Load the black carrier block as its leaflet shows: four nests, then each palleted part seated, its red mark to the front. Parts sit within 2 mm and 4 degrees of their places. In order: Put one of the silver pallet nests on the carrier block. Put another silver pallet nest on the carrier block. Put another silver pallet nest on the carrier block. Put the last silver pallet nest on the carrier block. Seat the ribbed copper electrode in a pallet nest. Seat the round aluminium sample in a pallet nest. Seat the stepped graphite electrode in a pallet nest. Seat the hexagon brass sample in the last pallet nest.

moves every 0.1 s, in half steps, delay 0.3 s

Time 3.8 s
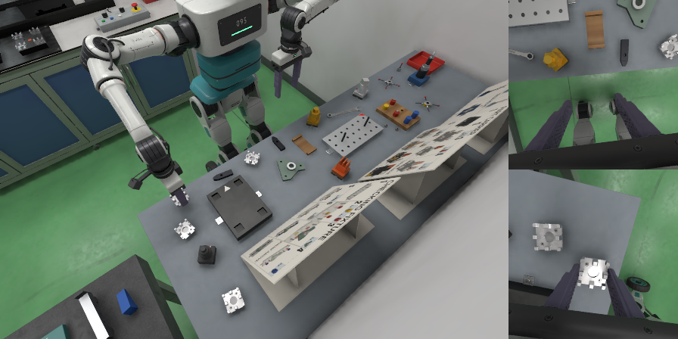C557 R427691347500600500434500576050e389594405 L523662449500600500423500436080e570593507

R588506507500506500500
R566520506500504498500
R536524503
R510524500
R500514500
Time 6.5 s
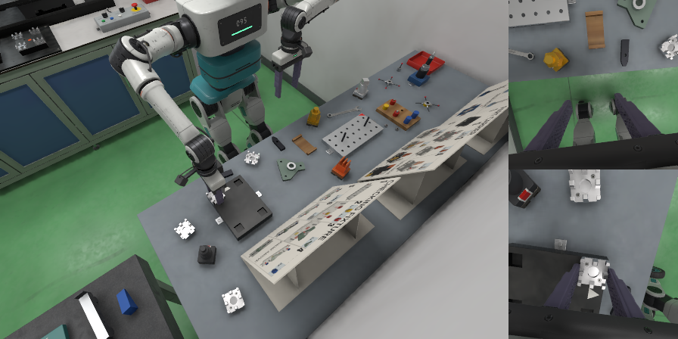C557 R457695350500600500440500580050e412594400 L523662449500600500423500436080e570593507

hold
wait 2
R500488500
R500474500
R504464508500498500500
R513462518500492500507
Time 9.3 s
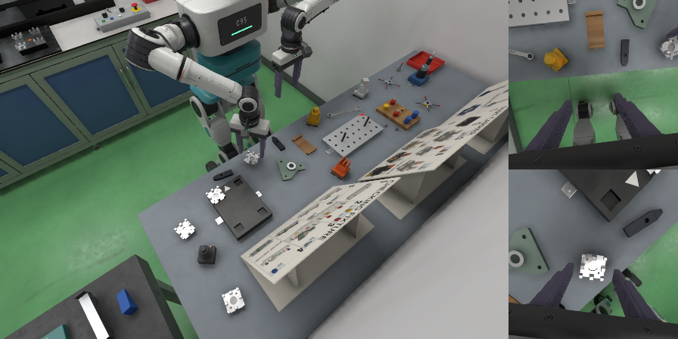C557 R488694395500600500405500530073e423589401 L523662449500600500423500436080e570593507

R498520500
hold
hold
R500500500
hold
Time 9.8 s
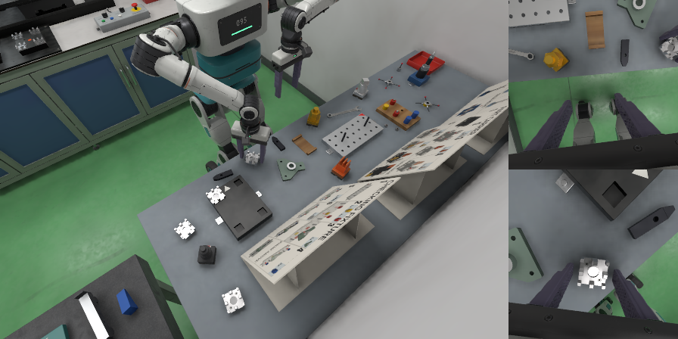C557 R488700394500600500405500530069e425592400 L523662449500600500423500436080e570593507

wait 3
R500486500
R500468498
R496448486500508500500
R487438470500518500500
R478444447500532500500
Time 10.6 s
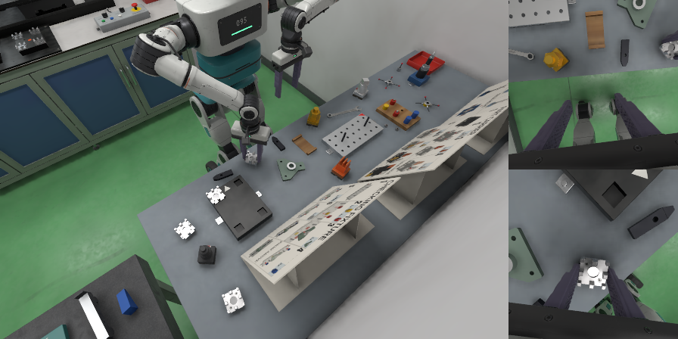C557 R488698394500600500405500530050e424591400 L523662449500600500423500436080e570593507

R468460427500544502500
R462478413500552500500
R461492407500556500500e482518493
R466508421500548500500
R476520443498536500500
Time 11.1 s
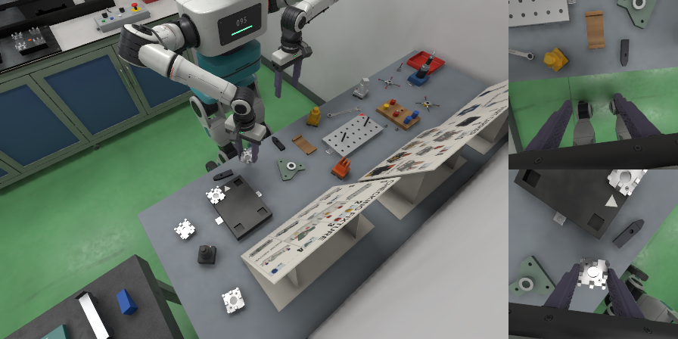C557 R484685383500600500414500551050e418587402 L523662449500600500423500436080e570593507

R487526468498520502500
R496526488
R500516498498500500500
R500504500
hold
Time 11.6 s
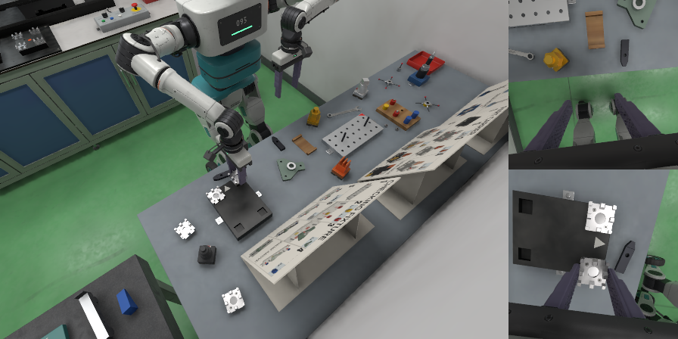C557 R476688365500600501440499580050e416592400 L523662449500600500423500436080e570593507

hold
hold
R500504500
R500508500500502500500
R500510500
R500510500
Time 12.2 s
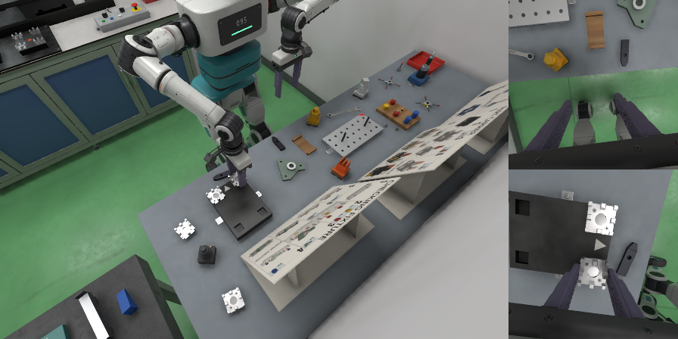C557 R476690364500600500440500580050e417592400 L523662449500600500423500436080e570593507

R500510500
R500510500
R500510500
R500510500
R500508500
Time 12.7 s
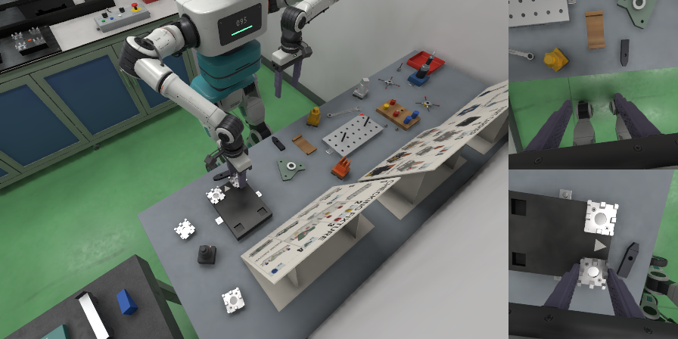C557 R476693364500600500441500581050e417594399 L523662449500600500423500436080e570593507

R500508500
hold
hold
R500502500500500500516
hold
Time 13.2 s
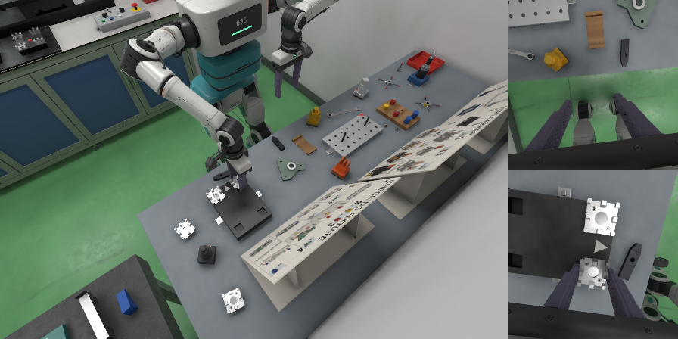C557 R476695364500600500441500581050e418595399 L523662449500600500423500436080e570593507

hold
hold
hold
hold
R500500500
hold
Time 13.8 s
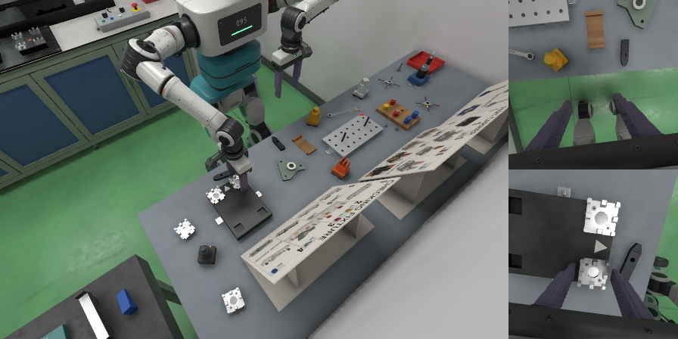C557 R476696364500600500441500581066e418595399 L523662449500600500423500436080e570593507

hold
R500486500 L512502508500500500493
R502472500 L528504517502498502500
R512454504502502498500 L553506533504496502500
R526440509504504496507 L575508544504494504500
R551432519506508492500 L590510555506494504500
R573432528508512490500 L600510561506494504500e540518585
R583432532508514488500 L602512561506494506500e535520589
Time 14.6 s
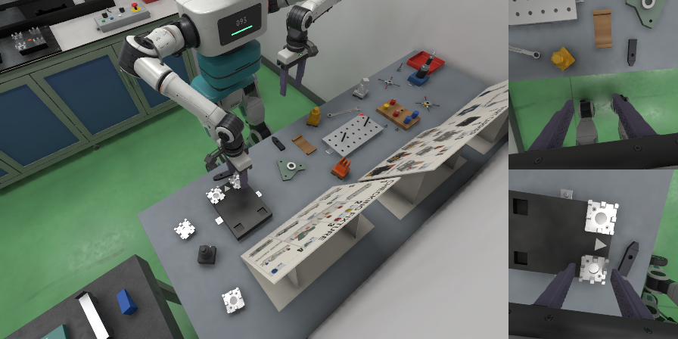C557 R478688365501600501442500581066e417591400 L532663454499600502424500435073e577595516

R581438530508514488500 L604512561506492506500e526522583
R567452524506510490500e524498503 L602510561506492504500e520520577
R549470519506508492500e512510496 L602510561506494504500e512520570
R528494509e506514494 L602512559508494504500e506520562
R512510504 L600512559508492504500e505520552
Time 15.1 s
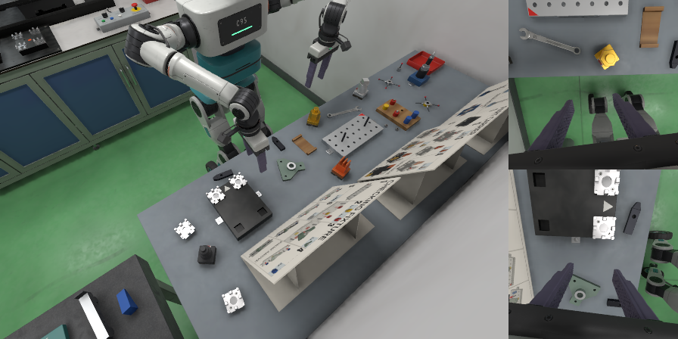C557 R497670372512599507451500587073e425587402 L559666471493600506429499430073e586601541

R504512502500500498500 L583512552506494504500e503518540
L563514540504496502500e501510528
L539518521
L516520506
L504516502
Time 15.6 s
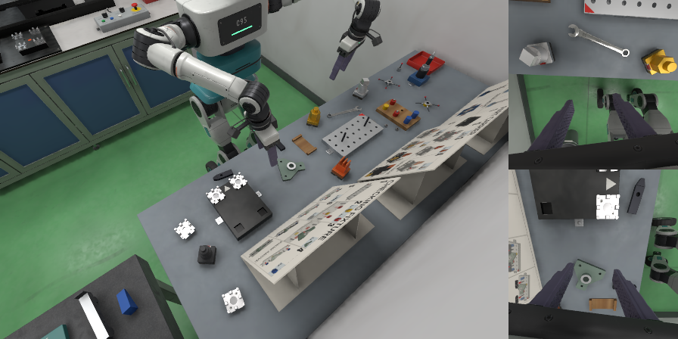C557 R503669375515599508454500589073e426589401 L585670486487599511433499426073e588606554

L500506500500500500500
L498500500
hold
hold
B500500495
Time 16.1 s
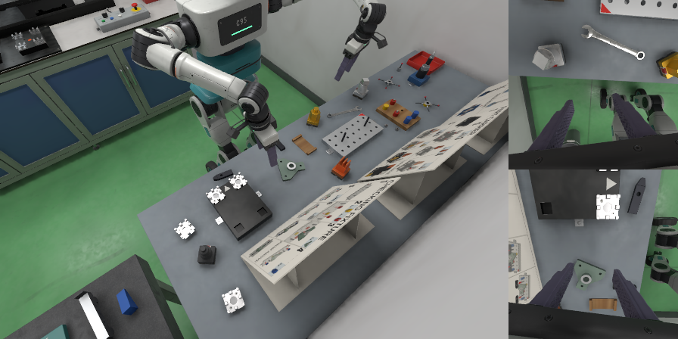C557 R503669374515598508454500589073e426589401 L589673488487598511434500425073e588608555

B500500487
B500500477
L500500498 B500500468
R498500498 B500500459
B500500452
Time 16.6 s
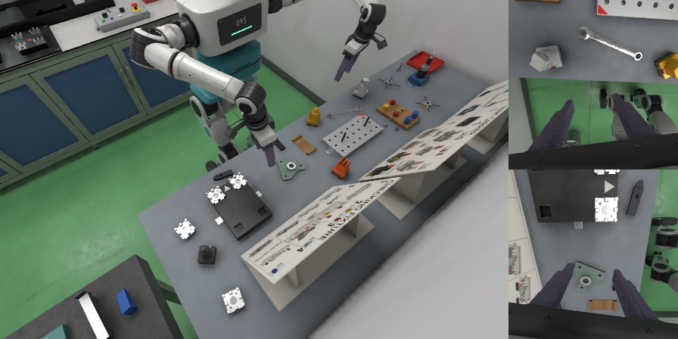C557 R500669374515599508455500590073e424589402 L588673486487599512432500426073e588608553

L498500498 B500500445
B500500438
R498500500 B500500432
B500500428
B500500425
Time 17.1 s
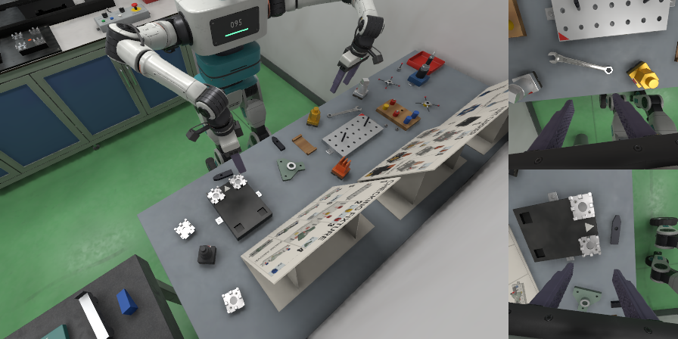C557 R475669368517598505471500596073e404589409 L580673464489598514421500439073e592607530

B500500423
B500500421
R500500500500502500500 B500500421
B500500423
B500500425
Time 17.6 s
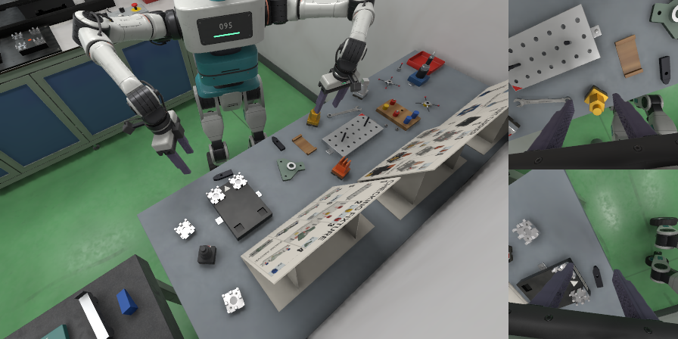C557 R427669370517598500502500600073e370589433 L557673429494598516406500466073e587607483

B500500428
B500500432
B500500438
B500500445
R502500500 B500500452
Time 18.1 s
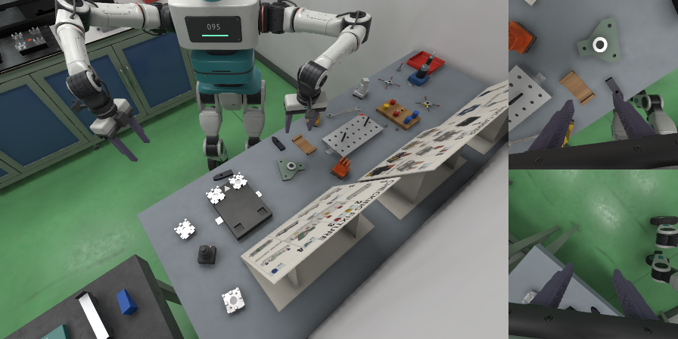C557 R384669385517598494532500595073e348589462 L526673404499598518400500495073e571607448

B500500459
L502500500 B500500468
R502500500 B500500477
B500500486
R502500498500498500500 L502500500 B501500494
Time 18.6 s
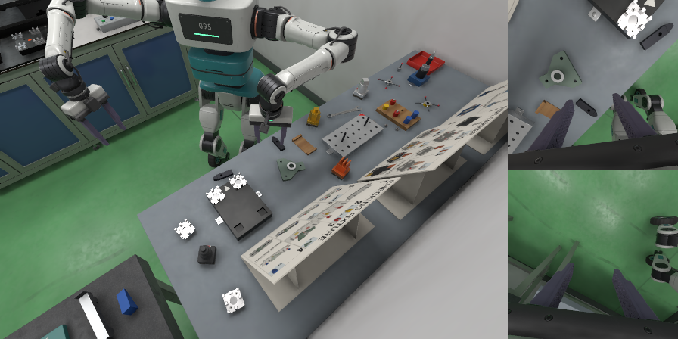C557 R360669402515598491549500587073e340589482 L502673393503598517401500514073e557607429

B507500499
B517500501
B528500501
B538500500
B547500499
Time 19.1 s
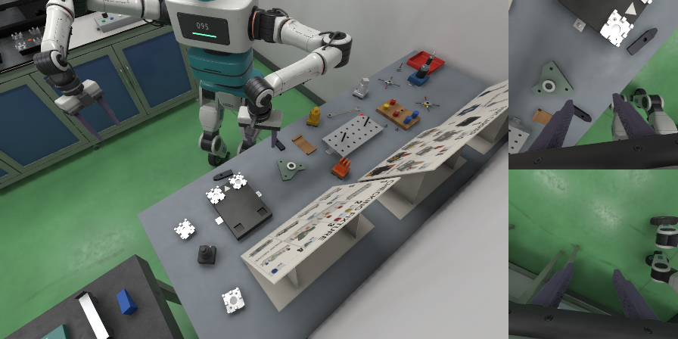C557 R356669403515598490552500586073e338589481 L497673390503599517402500518073e554608424

B554500500
B559500500
B563500500
B564500500
L500500500 B564500500
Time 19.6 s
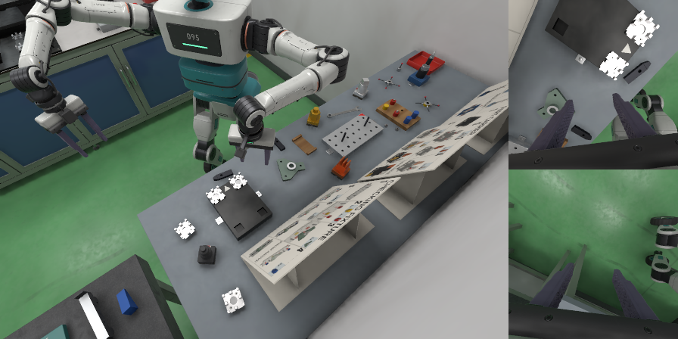C557 R348669379515598491551500586073e329589456 L489673366503599517402500517073e545608398

B561500500
B557500500
B551500500
B543500500
B534500500
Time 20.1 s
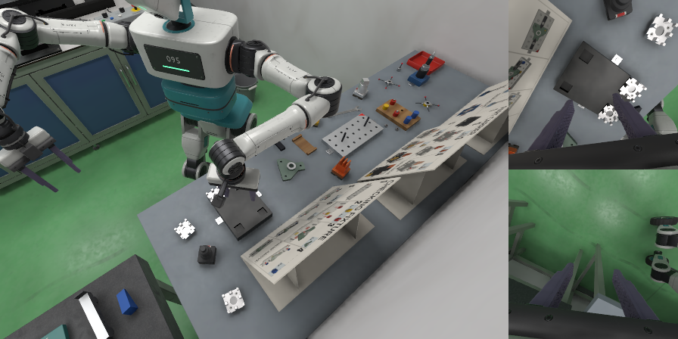C557 R336669346515598491551500586073e318589423 L478673332503598517402500517073e534608365

B523500500
B513500500
hold
hold
hold
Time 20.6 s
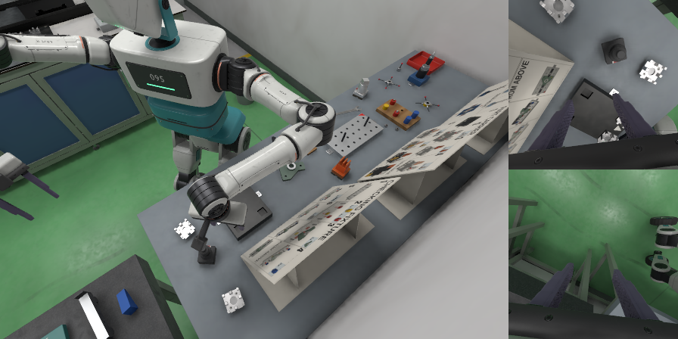C557 R330669328515598491551500586073e313589408 L472673314503598517402500517073e529608350

hold
hold
B501500496
B502500483
B505500465
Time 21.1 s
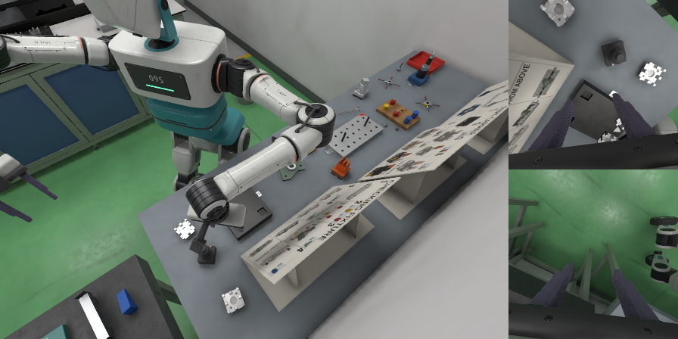C557 R330669327515598491552500586073e313589407 L472673314503599517402500517073e528608349

R496502502 L496500500 B507500452
B507500451
B505500460
B503500477
R504498498 B501500495
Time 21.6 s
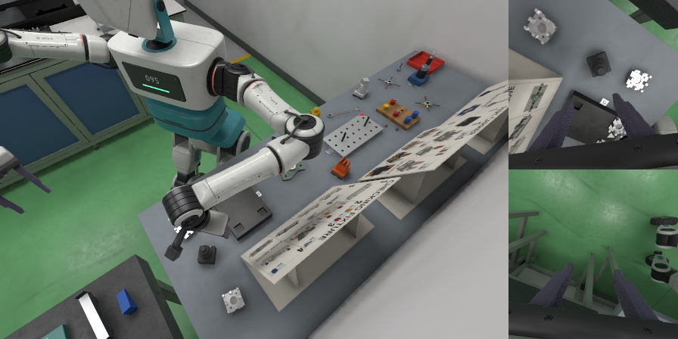C557 R316669338514598489561500579073e308589421 L455673308505598517404500529073e514608335

L504500500 B500500509
B501500518
B503500525
R500500498 B504500533
B504500541
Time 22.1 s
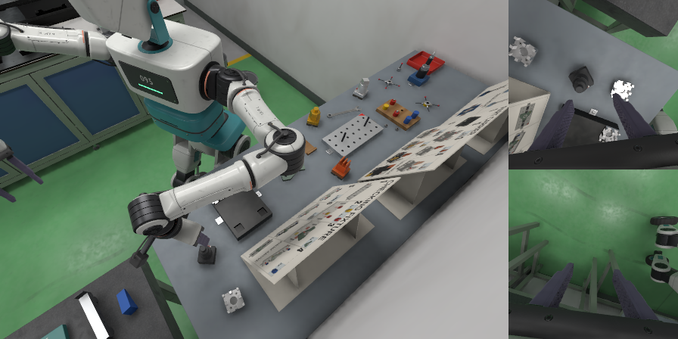C557 R311669342514598488565500576073e307589424 L449673306506598516406500533073e510608332

R502500498 L502500500 B505500549
B506500555
B506500561
R502500500 L502502500 B506500566
B507501571
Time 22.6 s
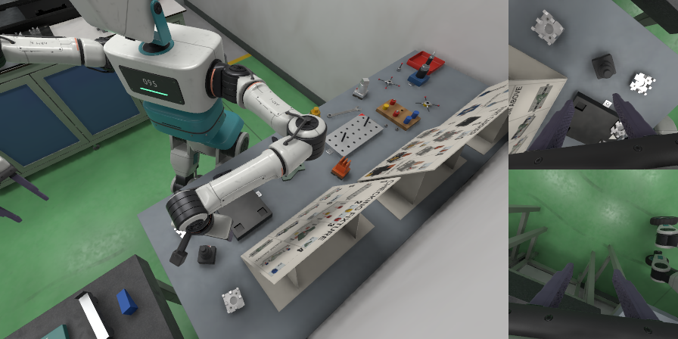C557 R328669322515598491552500586073e311589398 L469673309503599517402500517073e528608346

B508501574
B508500577
B508500579
R500500500 B508501580
B508501579
